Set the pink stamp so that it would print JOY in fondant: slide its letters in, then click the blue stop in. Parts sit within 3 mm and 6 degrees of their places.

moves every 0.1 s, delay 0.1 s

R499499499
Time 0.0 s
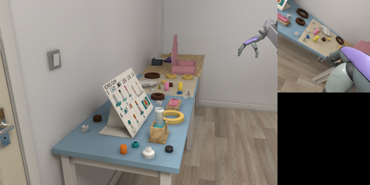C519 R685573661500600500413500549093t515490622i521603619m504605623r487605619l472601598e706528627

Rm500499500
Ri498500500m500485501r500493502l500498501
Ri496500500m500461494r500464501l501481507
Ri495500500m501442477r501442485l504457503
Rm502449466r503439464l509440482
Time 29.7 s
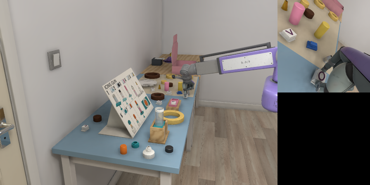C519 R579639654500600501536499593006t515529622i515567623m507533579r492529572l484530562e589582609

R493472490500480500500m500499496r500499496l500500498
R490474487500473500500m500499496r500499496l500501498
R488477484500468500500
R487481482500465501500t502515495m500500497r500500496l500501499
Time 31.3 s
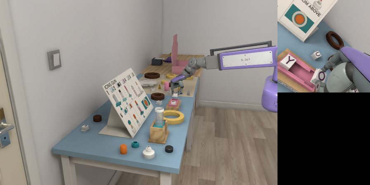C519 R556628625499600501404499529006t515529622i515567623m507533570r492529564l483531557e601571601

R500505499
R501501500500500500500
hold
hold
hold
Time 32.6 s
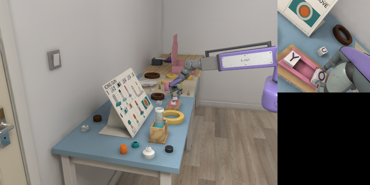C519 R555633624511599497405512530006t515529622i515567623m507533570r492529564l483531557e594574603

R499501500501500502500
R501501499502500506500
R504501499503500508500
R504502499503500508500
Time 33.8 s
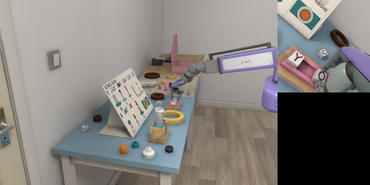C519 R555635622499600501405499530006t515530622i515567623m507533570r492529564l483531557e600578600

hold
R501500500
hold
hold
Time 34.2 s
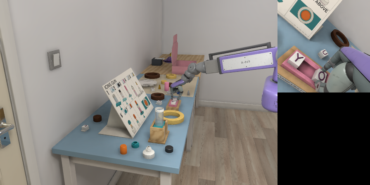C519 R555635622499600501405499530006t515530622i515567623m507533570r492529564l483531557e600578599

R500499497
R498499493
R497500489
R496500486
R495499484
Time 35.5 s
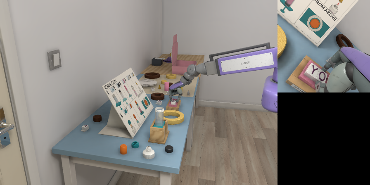C519 R552635611500600501405499530008t515528622i515569623m507533570r492529565l483531556e598577590

Rt500497500i500503500l501500500
Rt500493500i500506500m500500504r500500503l501500502
Rt500494500m500501506r499501507l500500508
Ri500502500m500502511r499501505l500500506
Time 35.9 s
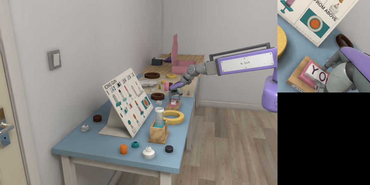C519 R552635611500600501405499530013t515525622i515572623m507533571r493529565l483531557e598577589

Rt500499500i500499500m500501506l499501509
R500495500t500501500m500500507r500500505l500501505
R499489498t500501500m500501506r500500505l500501505
R494480493502501499500r500500505l500502504
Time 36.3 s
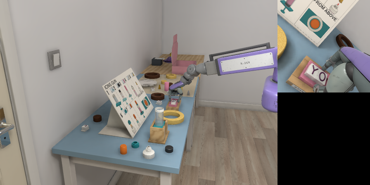C519 R552634611500600501405499530018t515521622i515574623m507534580r492530572l482531565e597577589

R487474487504501499500r500501503l500501502
R477471479506501498500m499501502l500501502
R470469472507501497500m499501502l500500502
R465468468509501497500
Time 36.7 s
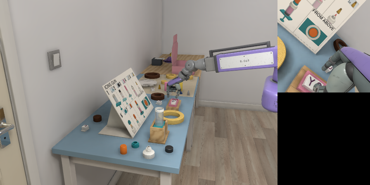C519 R547624606501600506405499531017t515522622i515573623m507535585r492531577l482532569e593569583

R465467467510502497500m500501501
R464465466510502497500
R464464466510502496500
R464464467510501496500
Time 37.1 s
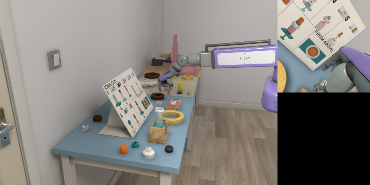C519 R532611592507598520406500533018t515522622i515573623m506536587r492531578l482532570e579558566

R464464467510501496500
R464465467509502496500
R464465467509502496500
R464464467510501496500
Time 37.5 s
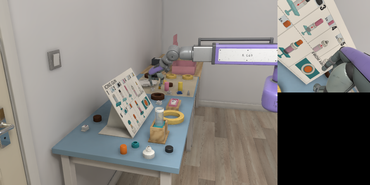C519 R517596578513593533407500536018t515522622i515573623m506536587r492531578l482532570e563547549

R465465467510501496500
R464465467510502496500
R464465468509502496500
R467467470509501496500
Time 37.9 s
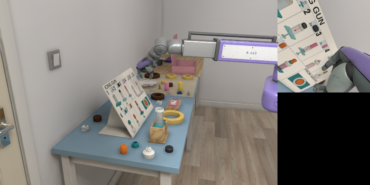C519 R503581564519587546408500538018t515522622i515573623m506536587r492531578l482532570e545537532

R471471473508501497500
R479479480506501498500
R487486488504500498500
R496493495502500499500
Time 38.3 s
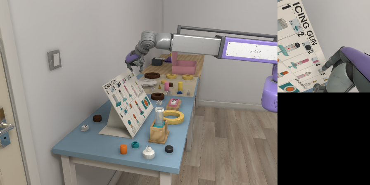C519 R491569553524580555408500540018t515522622i515573623m506536587r492531578l482532570e531530518

R500497499
hold
hold
hold
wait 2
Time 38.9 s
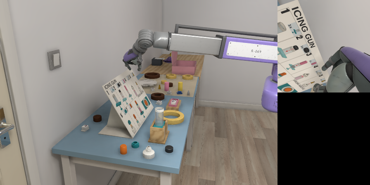C519 R489568552524579557408500540018t515522622i515573623m506536587r492531578l482532570e529529516

R502499501
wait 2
R501499501
B501501500
B505506500
B512515500
B520526500
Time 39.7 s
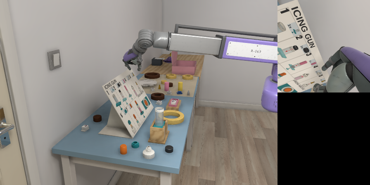C519 R489567552524579557408500540018t515522622i515573623m506536587r492531578l482532570e528529516

B528536500
B534543500
B538547500
B539549500
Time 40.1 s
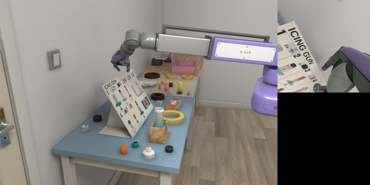C519 R472568545524579557408500540018t515522622i515573623m506536587r492531578l482532570e511529509

B537547500
B534544500
B529537500
B523529500
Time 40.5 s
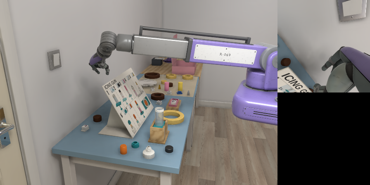C519 R447568535525579557408500540018t515522622i515573623m506536587r492531578l482532570e488529499

B515519500
hold
hold
hold
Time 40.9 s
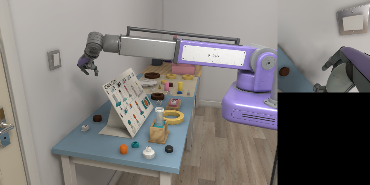C519 R437568530525579557408500540018t515522622i515573623m506536587r492531578l482532570e478528495

hold
hold
hold
hold
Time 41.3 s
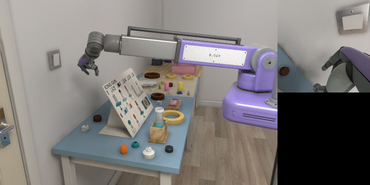C519 R438568531524579557408500540018t515522622i515573623m506536587r492531578l482532570e477529495

hold
R499505500
R496514500
R492528501
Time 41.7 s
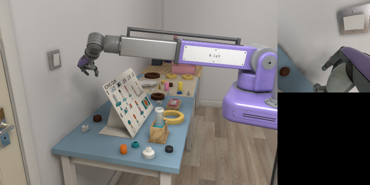C519 R437569530524579557408500540018t515522622i515573623m506536587r492531578l482532570e477529495

R488539501
R485549501
R484553501
R484556501
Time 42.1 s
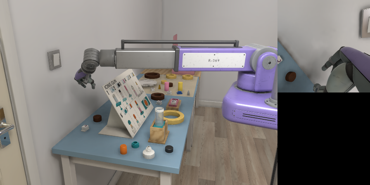C519 R431587530525579557408500540018t515522622i515573623m506536587r492531578l482532570e472543495

R484557501
R485557500
R487556501
R489552500
